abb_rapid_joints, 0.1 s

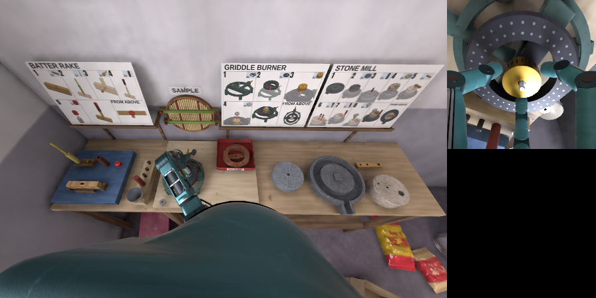R joints -50 18 79 -24 -65 -141, 408 328 922, 0 0 -100, -97 -25 0, 57, tips 0 -37 153, 32 18 153, -31 18 153. Torso joints 833. Base. Camera 98 18 1715, 53 14 -84, 26 -97 0
MoveAbsJ [-49.9,18.3,79.0,-24.0,-64.9,-140.9], vmax, fine, tool0;
g_MoveTo 56.9;
Set_thumb [0.0,-36.9,152.5];
Set_index [32.0,18.5,152.7];
Set_middle [-31.5,18.2,152.6];
Set_torso [832.7];
Set_base [0.0,0.0,0.0];

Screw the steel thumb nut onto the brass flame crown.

MoveAbsJ [-50.0,18.4,84.5,-23.1,-70.0,-143.2], vmax, fine, tool0;
g_MoveTo 62.1;
Set_thumb [0.0,-39.1,152.5];
Set_index [34.2,19.9,152.6];
Set_middle [-33.9,19.7,152.6];
Set_base [-0.1,0.0,0.0];
